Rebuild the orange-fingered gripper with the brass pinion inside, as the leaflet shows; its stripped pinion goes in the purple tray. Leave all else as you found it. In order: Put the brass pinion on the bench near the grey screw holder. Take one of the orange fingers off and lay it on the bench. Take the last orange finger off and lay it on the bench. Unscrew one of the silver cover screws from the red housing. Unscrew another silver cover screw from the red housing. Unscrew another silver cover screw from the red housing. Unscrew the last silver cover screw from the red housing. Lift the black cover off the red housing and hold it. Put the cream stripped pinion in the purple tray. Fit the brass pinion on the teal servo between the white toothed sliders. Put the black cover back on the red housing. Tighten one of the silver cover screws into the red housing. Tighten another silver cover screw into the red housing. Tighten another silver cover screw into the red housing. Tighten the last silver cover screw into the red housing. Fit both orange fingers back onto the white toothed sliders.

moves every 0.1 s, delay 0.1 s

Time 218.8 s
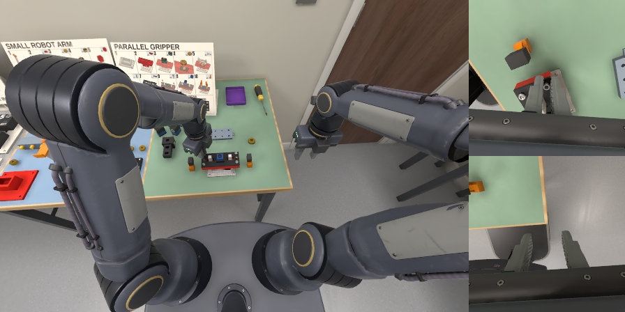C559 R557631330500600500600500507040e579536264 L472654347500600500540500592009e459541292 E496558

L500499499500501500507
hold
hold
hold
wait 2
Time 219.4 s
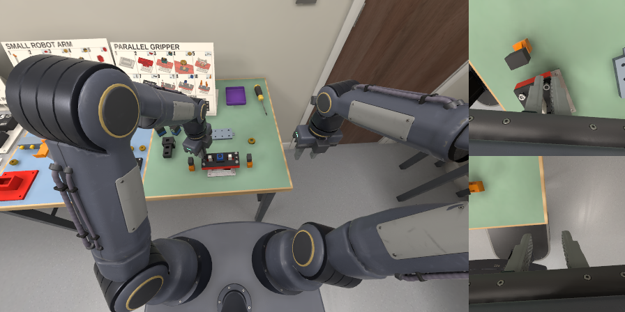C559 R557631330500600500600500507040e579536264 L472654347500600500540500591009e459541292 E496558

hold
L500499499500504500500
L500500500500524500500
L501500501500545500500
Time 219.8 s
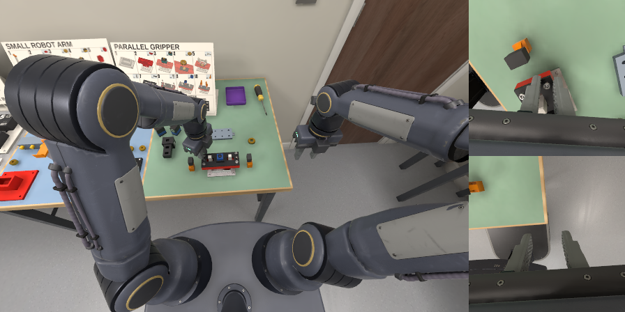C559 R557631330500600500600500507040e579536264 L472654347500600500546500589016e459541292 E496558

L501499502500555500500
L502499501500558500500
L502499500500559500500
L502500499500559500500
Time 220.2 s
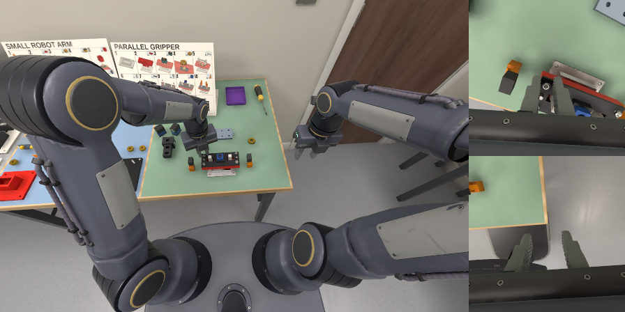C559 R557631331500600500600500507040e579536264 L473654348500600500596500527016e452542295 E496558

L502500499500558500500
L502499498500558500500
L502499498500559500500
L502499497500555500500
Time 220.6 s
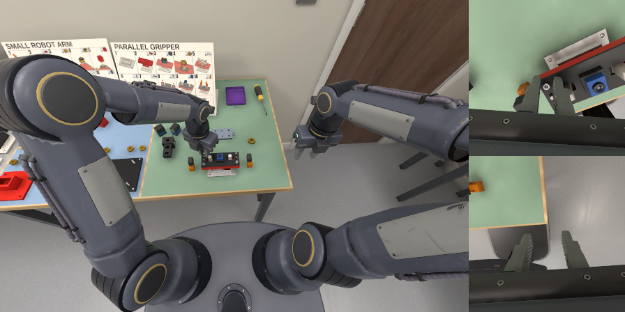C559 R557631330500600500600500507040e579536264 L474654348500600500583500444016e444543297 E496558

L501500498500534500500
L500500499500512500500
hold
L500499499
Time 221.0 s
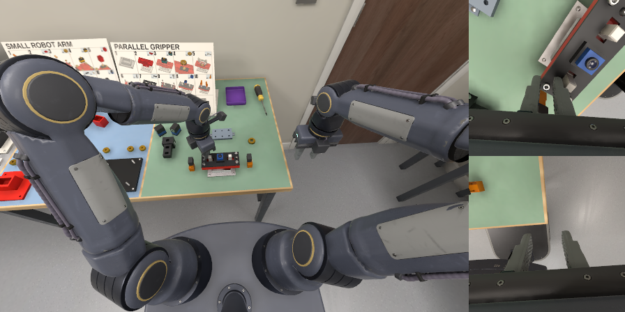C559 R557631330500600500600500507040e579536264 L474654347500600500553500415016e440544299 E496558

L500499499500500500490
hold
hold
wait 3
L500499499500496500500
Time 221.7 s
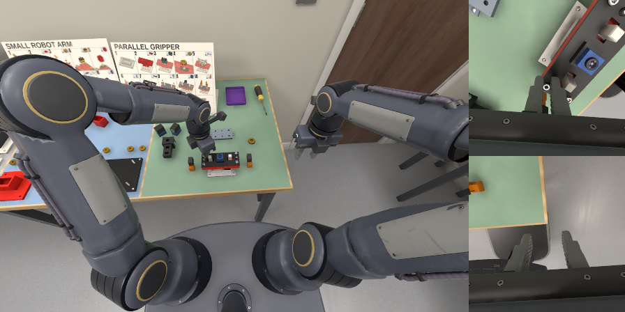C559 R557631330500600500600500507040e579536264 L474654347500600500553500415009e440544299 E496558

L499499500500476500500
L498499500500454500500
L498499500500443500500e519495494
L497499500500443500500
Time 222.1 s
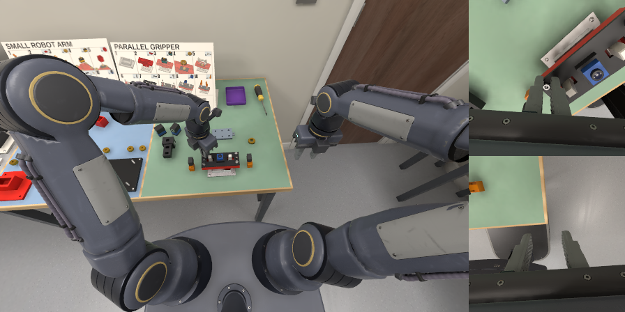C559 R557631330500600500600500507040e579536264 L474654348500600500579500439009e443544298 E496558

L497499499500442500500
L497499499500440500500
L497499498500442500500
L497499497500442500500
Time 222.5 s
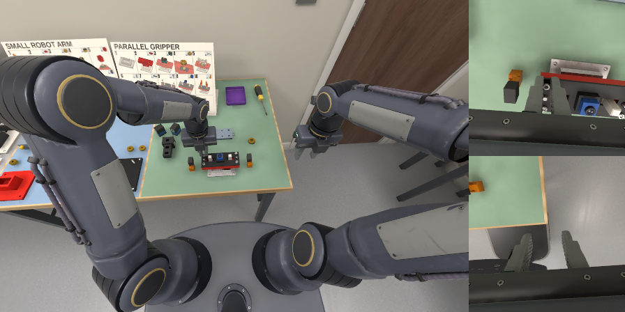C559 R557630330500600500600500507040e579536264 L473654348500600500598500520009e450542295 E496558

L498499497500442500500
L498499496500445500500
L499499497500465500500
L500499498500487500500
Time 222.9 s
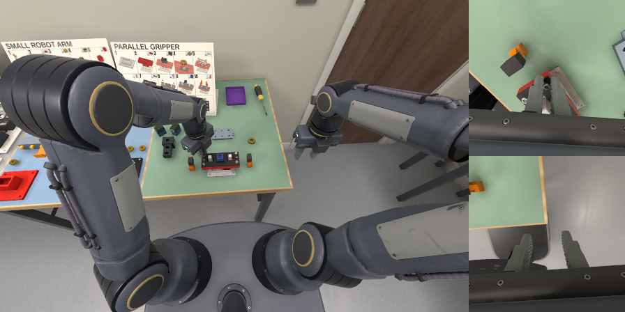C559 R557630330500600500600500507040e579536264 L472654347500600500550500587009e458541293 E496558

hold
hold
L500499499500501500507
hold
hold
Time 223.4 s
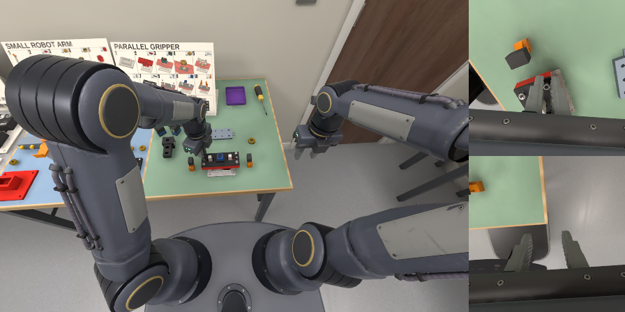C559 R557630330500600500600500507040e579536264 L472654347500600500539500592009e459541292 E496558

L500499499500501500500
L500500500500505500500
L500500500500524500500
L501500501500546500500
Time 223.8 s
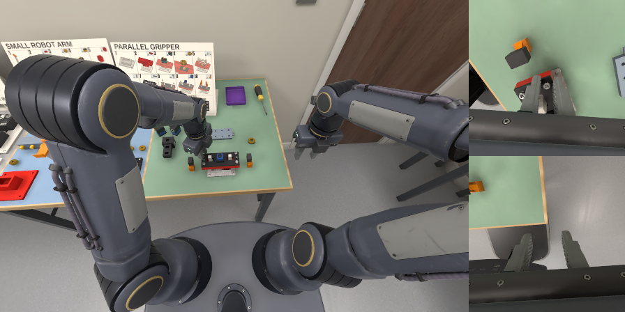C559 R557631330500600500600500507040e579536264 L472654347500600500542500591016e459541292 E496558

L501499501500556500500
L502499501500558500500
L502499500500559500500
L502499500500559500500
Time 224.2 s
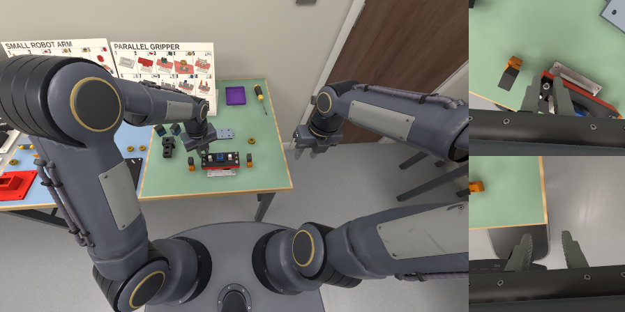C559 R557631330500600500600500507040e579536264 L473654348500600500593500538016e452541295 E496558

L502499499500558500500
L503500498500558500500
L503500497500560500500
L501499497500554500500
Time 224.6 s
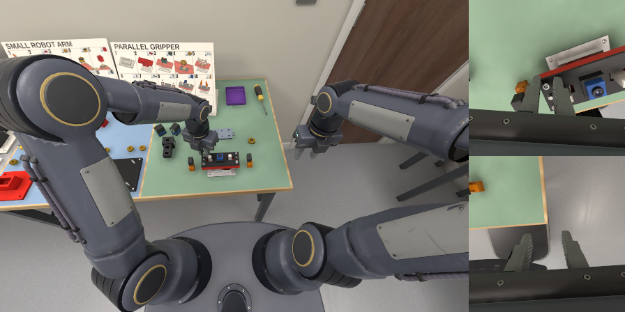C559 R557630330500600500600500507040e579536264 L474654348500600500588500453016e444543297 E496558

L500499498500534500500
L500500499500512500500
hold
hold
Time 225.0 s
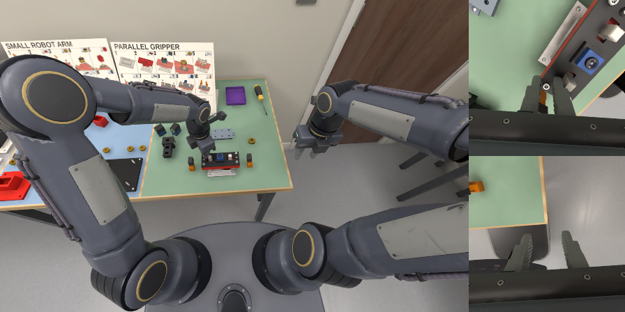C559 R557630330500600500600500507040e579536264 L474654347500600500553500415016e440544299 E496558

L500499499500499499490
hold
L500499499500500500500
hold
